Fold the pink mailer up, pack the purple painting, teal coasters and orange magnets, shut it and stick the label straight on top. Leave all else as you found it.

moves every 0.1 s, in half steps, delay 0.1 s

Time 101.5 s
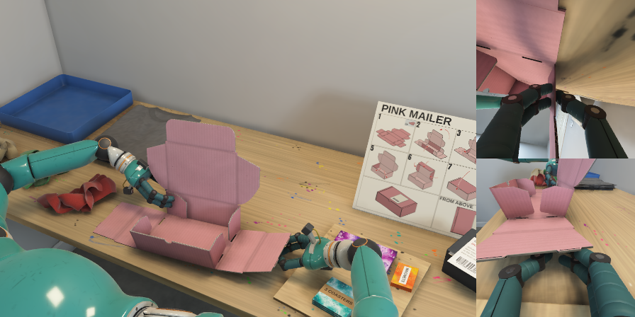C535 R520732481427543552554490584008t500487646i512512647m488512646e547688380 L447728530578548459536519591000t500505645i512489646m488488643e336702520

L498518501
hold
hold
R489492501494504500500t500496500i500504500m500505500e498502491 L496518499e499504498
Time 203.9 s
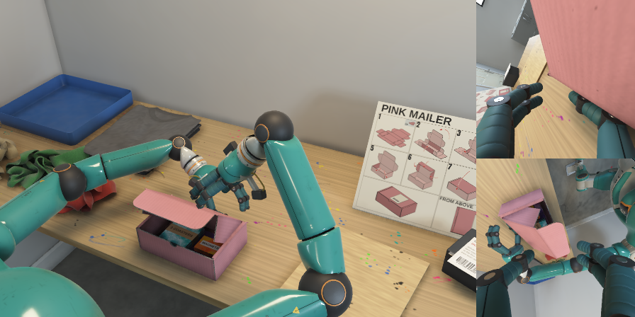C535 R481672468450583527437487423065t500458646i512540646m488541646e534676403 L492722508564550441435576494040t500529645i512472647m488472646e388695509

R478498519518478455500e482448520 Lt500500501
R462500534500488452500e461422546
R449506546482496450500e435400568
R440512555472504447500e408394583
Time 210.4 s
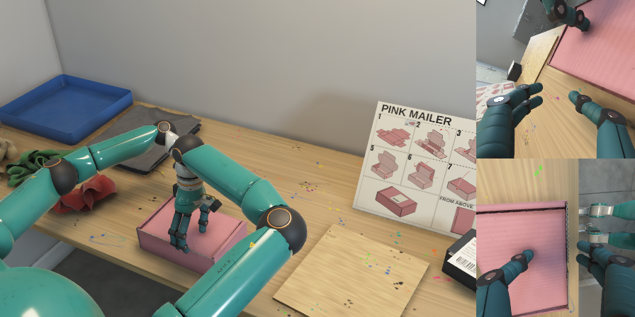C535 R466716480494599490450489414067t500456646i512541647m488540647e517666427 L480716520565550442435576493039t500529645i512472647m488472646e381693512

Rt500505500 L426472547e456478511
L438476540e469480508
Rt500506500 L465488522e481494501
hold
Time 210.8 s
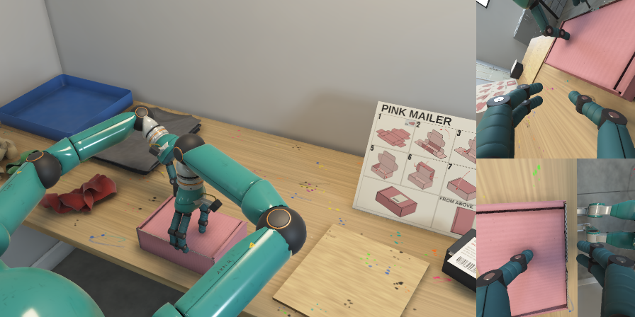C535 R466716480493599489450487414067t500456646i512541647m488541647e517666427 L464711530565550442435576493040t500529645i512472647m488472646e371689514

Rt500506499
Rt500506499
hold
Rt500506500i500498500m500498500 L500500500502502501500t500498500i500503500m500502500
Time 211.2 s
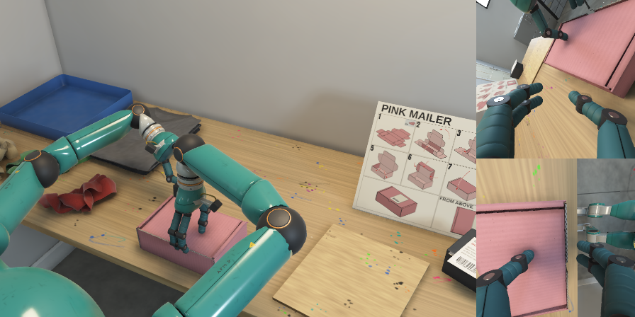C535 R466716480493599489450487414065t500459645i512541647m488541647e517666427 L463710530565550442435576493040t500529645i512472647m488472646e371689514

R497504495t500511501i500489500m500489500 L490496499515516500500t500490500i500511500m500511500
R497496495t500512501i500488500m500488500 L478490496529536499500t500489500i500512500m500512500
R499478498t500512501i500488500m500488500 L470488494537546499500t500489500i500512500m500512500
R502456501t500512500i500487500m500488500 L471488492540550498500i500502500m500505500
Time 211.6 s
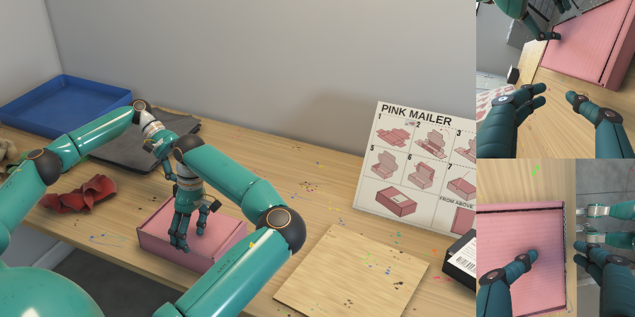C535 R465716479493599488450486414050t500467646i512533647m488533647e516666428 L461709530557556440436576509025t500522645i512480647m488480647e374686514

R524448510514504487500t500511500i500488500m500488500 L469488492540550498500t500491497i500508497m500507498
R552450524532508471500t500507498i500494499m500495499e508454471 L469488492542550499500t500496500i500505500m500505500
R569454530543512464500t500502500m500498500e515454460 L469488492542548499500t500499500i500502500m500502500
R572456533547514463500t500505499i500495499m500496499e515460460 L469488492540548498500t500490496i500508497m500508497
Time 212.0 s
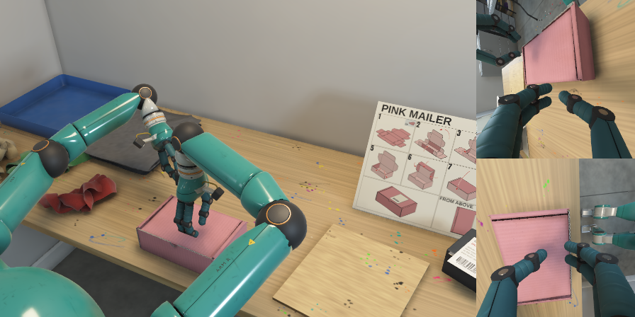C535 R471706482502600498447500415024t500479645i512521647m488521647e517660425 L453707529536573442449567553008t500512644i512488645m488488646e379679512

R571458535548514461500t500514495i500488496m500488496 L470488490540550498500t500500501i500500501m500500501
R569460535546512460500t500501500i500501500m500499500 L468488489539550500500t500492497i500507498m500507498e478466498
R546472522529508475500i500501501m500500501 L467488491539548500500t500505503i500497502m500498502
R516488508513504489500t500493503m500504502 L467488491540548498500t500503502i500498501
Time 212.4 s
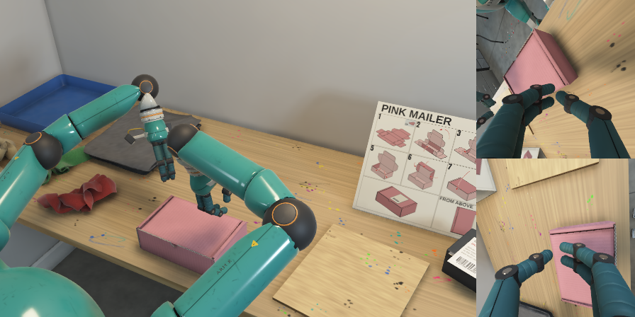C535 R487697490531590530445543428009t500488643i512513644m488514644e520653417 L446705527518588457475547585001t500509644i512491646m488491646e376672512

Ri500501501 L470490490540548498500
L468490489540548498500
R500500500 L468490489540550498500m500499500
L468490489540548498500
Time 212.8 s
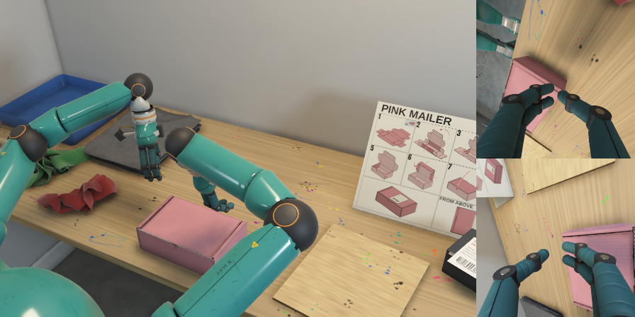C535 R490695491536587535447550432020t500481645i512518646m488518646e520653416 L439703525507598481510518598005t500512645i512489647m488490647e368668513

L466490489540548498500e449478497
L466490489537548499500
L477492492525532500500
L492498498508512500500
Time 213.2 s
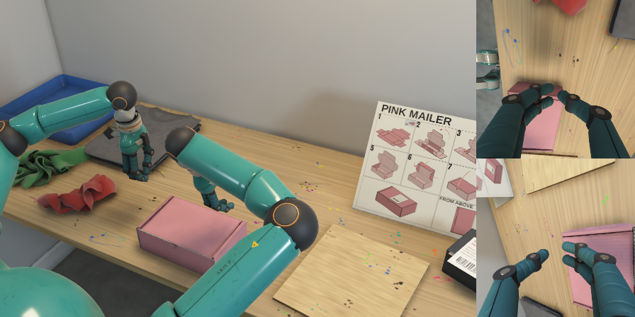C535 R490695491536587535446550432020t500481645i512518646m488518646e520653416 L432701524506599508545490589005t500512645i512489647m488490646e357664512

hold
L500502500500500500500
hold
L500500500
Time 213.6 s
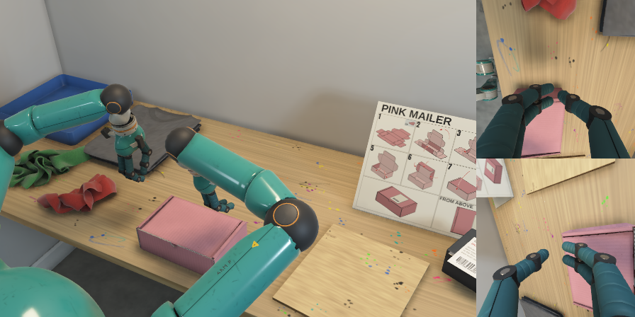C535 R490695492536587535446550432020t500481645i512518646m488518646e520653416 L431700524507599512550486586005t500512645i512489647m488490646e355664512

hold
hold
B499500497
B496499484
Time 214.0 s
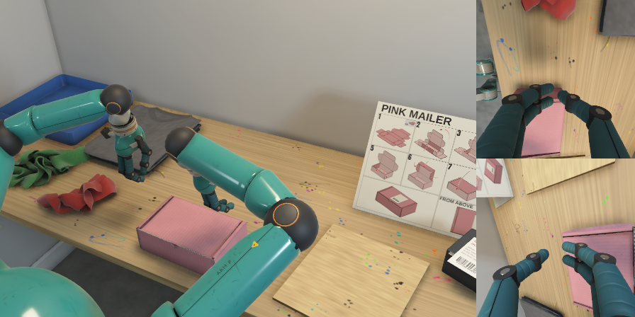C535 R490695491536587535446550432020t500481645i512518646m488518646e520653416 L431700524507599512550486586005t500512645i512489647m488490647e355664512

R501500498 B491498468
B487498458
B487498460
B492498475
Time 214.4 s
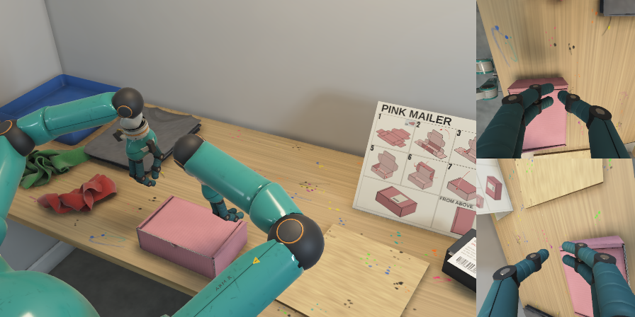C535 R498695478539587531440550437020t500481645i512518646m488518646e521653398 L443700516508599512558486580005t500512645i512489647m488490646e368664511

hold
L501502504
hold
hold
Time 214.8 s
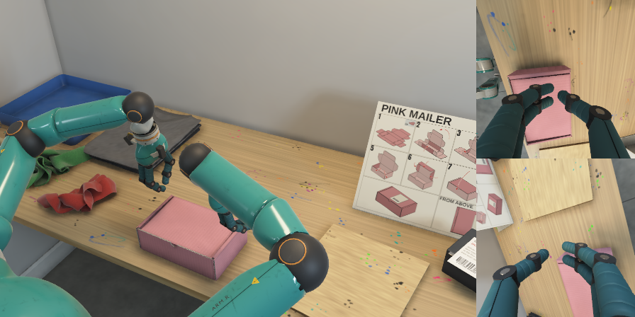C535 R501695474540587530438550439020t500481645i512518646m488518646e521653395 L446701513508599511560486579005t500512645i512489647m488490646e370664511

hold
hold
hold
R550506482508500494500
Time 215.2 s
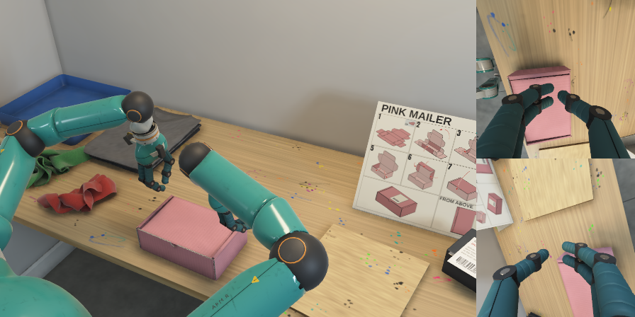C535 R500695474540587530438550439020t500481645i512518646m488518646e521653395 L446700513508599511560486579005t500512645i512489647m488490647e370664511

R601512462514500487500
R626516452517502484500
R621516455517502484500e537526398
R619516457517500484500e526524399
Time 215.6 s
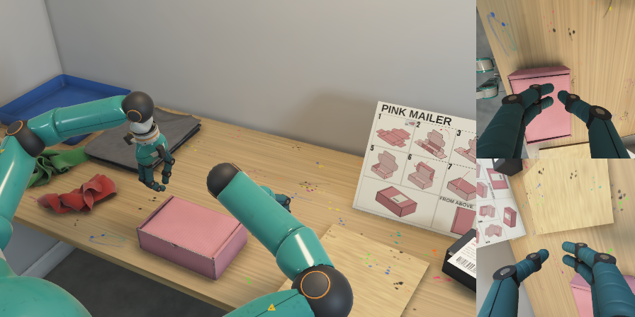C535 R521698467548579538443561445020t500481645i512518646m488518646e529657381 L446700513508599511560486579005t500512645i512489647m488490646e370664511

R619516457517500484500e518522399
R621516455517502484500
R619514457517502484500
R621516457517500484500
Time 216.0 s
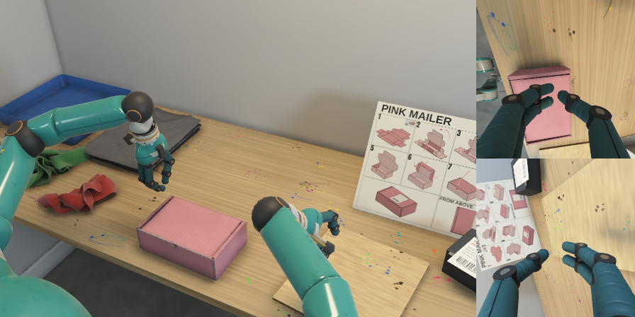C535 R548701458556568547450573453020t500481645i512518646m488518646e533662360 L446700513508599511560486579005t500512645i512489647m488490646e370664511

R621516457517500482500
R621516457517502482500
R619514457517502484500
R621514457517500484500
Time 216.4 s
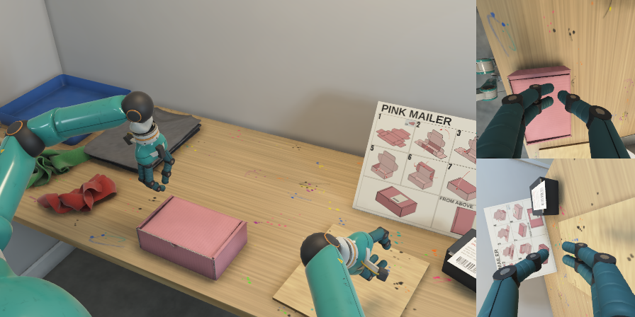C535 R574704449565554554460584464020t500481645i512518646m488518646e532667344 L446700513509599511560486579005t500512645i512489647m488490647e370664511

R618516459517500484500
R610524469517500484500
R595532484516500486500
R573548505514500487500e513526528
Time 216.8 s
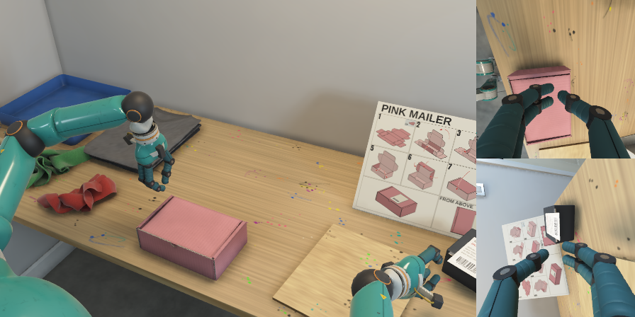C535 R599708442570539560470592474020t500481645i512518646m488518646e531670337 L446700513508599511560486579005t500512645i512489647m488490647e370664511

R553556520511502488500e517534539
R526538519e512524532
R506514508503500497500
R499498502
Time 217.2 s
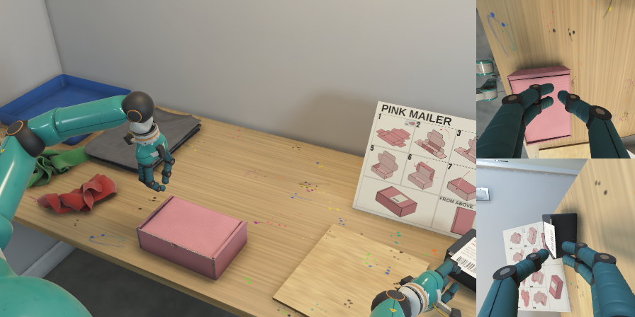C535 R608717444572531561476595480020t500481645i512518646m488518646e534676343 L446700513508599511560486579005t500512645i512489647m488490646e370664511

hold
R501502504
R512506511503500497500t500505498i500497499m500497499
R522512520506500491500t500502500i500498500m500498500
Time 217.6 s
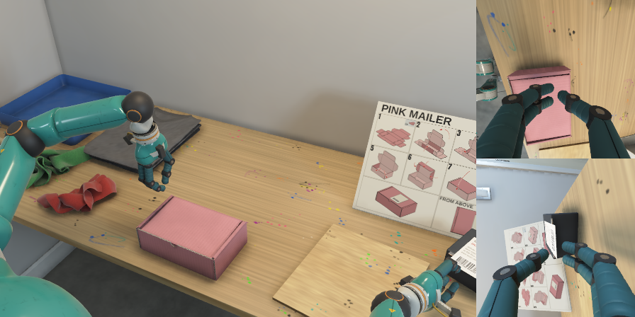C535 R609717445572530562477595480020t500481645i512518646m488518646e534676344 L446700513508599511560486579005t500512645i512489647m488490646e370664511

R527516524508500492500t500506498i500496499m500496499
R525512521508500492500t500510496i500492497m500492497
R522506518506500493500t500502500i500499500m500499500
R520506518503500495500t500496502i500502501m500502501
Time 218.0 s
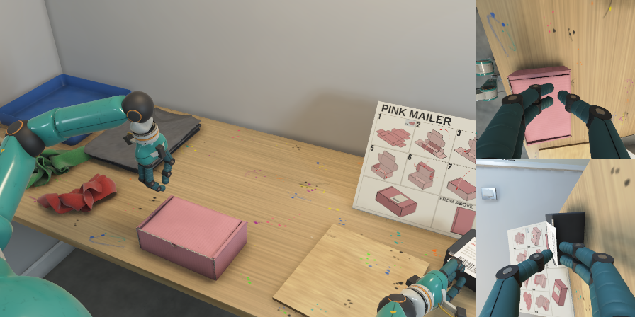C535 R615720450574522564483598486005t500490642i512512644m488512644e536683350 L446700513508599511560486579005t500512645i512489647m488490646e370664511

R518504517503500497500
R517504515503500497500
R510502509
hold
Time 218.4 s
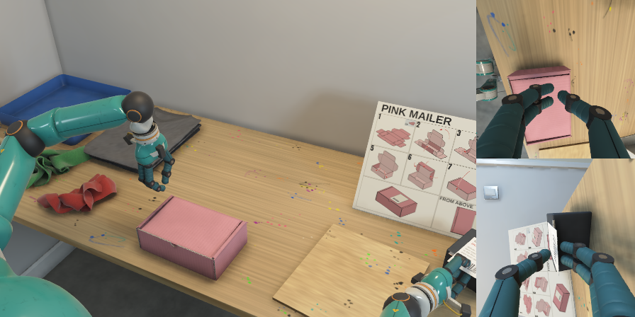C535 R618720453574519564485598487015t500483645i512515646m488515646e537687354 L446700513508599511560486579005t500512645i512489647m488490647e370664511

hold
Rt500509499i500491499m500491499
hold
hold
hold
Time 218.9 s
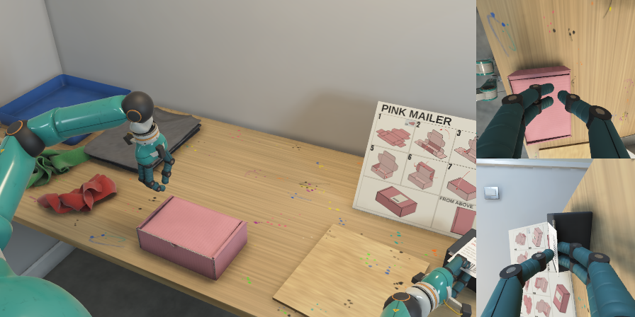C535 R618720453574519564486598487001t500491645i512509646m488509646e537687354 L446700513508599511560486579005t500512645i512489647m488490646e370664511

Rt500502500m500498500
Rt500503500i500498500m500498500
Rt500504500i500497500m500497500
Rt500505499i500496499m500496499
Ri500495499m500495499
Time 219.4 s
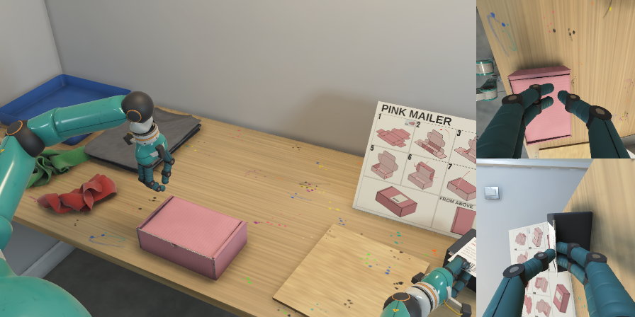C535 R618720453574519564486598487000t500492646i512507646m488507646e537687354 L446700513508599511560486579005t500512645i512489647m488490647e370664511

Rt500505497i500494498m500494498
Rt500505496
Rt500505495i500494497m500494497
Rt500506495
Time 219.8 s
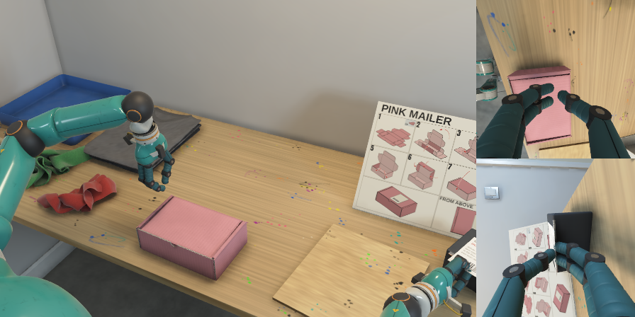C535 R618720453574519564486598487000t500492645i512505646m488505646e537687354 L446700513508599511560486579005t500512645i512489647m488490646e370664511

R500494500
R500486500
R497480497
R491476494
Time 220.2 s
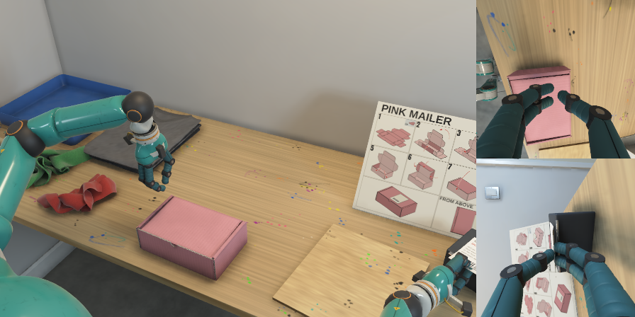C535 R618718453575519564486598488000t500491644i512505645m488505645e537686354 L446700513508599511560486579005t500512645i512489647m488490647e370664511

R485472488498500501500
R481466485497500503500
R478462482497500503500
R470462482497500503500
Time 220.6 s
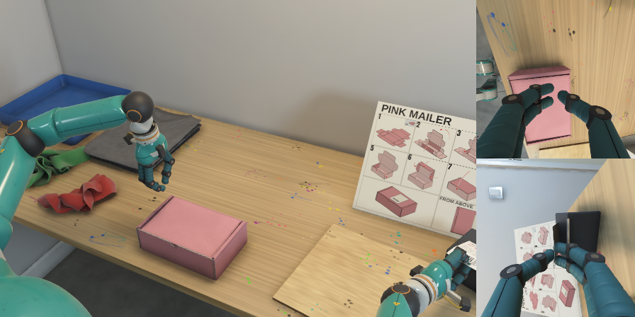C535 R615712450574521564484598486000t500491644i512505645m488505645e536681350 L446700513508599511560486579005t500512645i512489647m488490646e370664511

R438472498497498503500
R408486519499494502500
R393492530500492500500
R391494529500492500500
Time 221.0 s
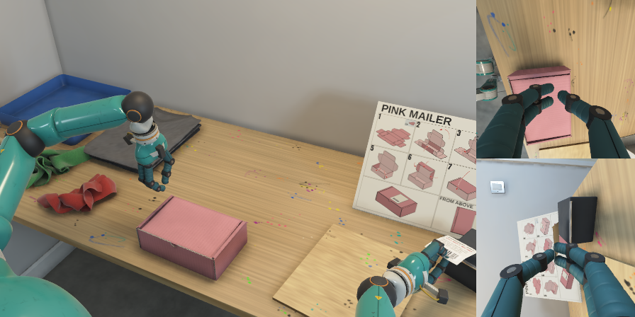C535 R597707452572523566483597484000t500491644i512505645m488505645e534675343 L446700513508599511560486579005t500512645i512489647m488490646e370664511

R391492529499494502500
R395492528499494502500
R393494530498492501500e502494517
R391494529498492499500e503492519
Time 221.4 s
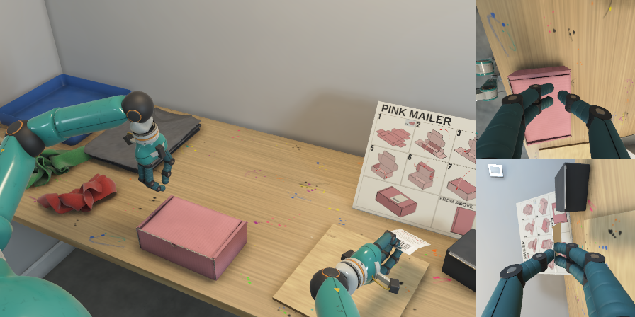C535 R576705457569524568483597483000t500491644i512505645m488505645e534674343 L446700513508599511560486579005t500512645i512489647m488490646e370664511

R391492529500492500500
R393494530499492502500
R392494532499492502500
R393494530499494502500
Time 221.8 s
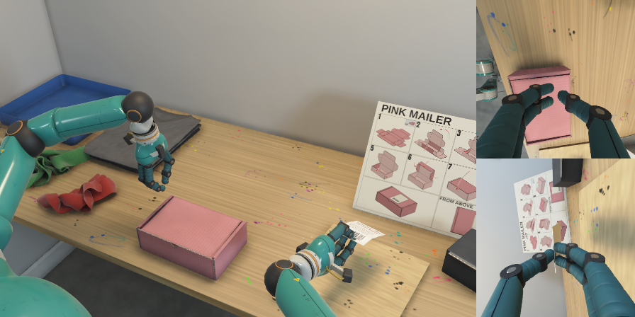C535 R552704463565525572484597481000t500491644i512505645m488505645e535673349 L446700513508599511560486579005t500512645i512489647m488490647e370664511

R393494528500494500500
R393492528500494500500e502502573
R391494529499492502500e498500580
R393494530499492502500e491504589
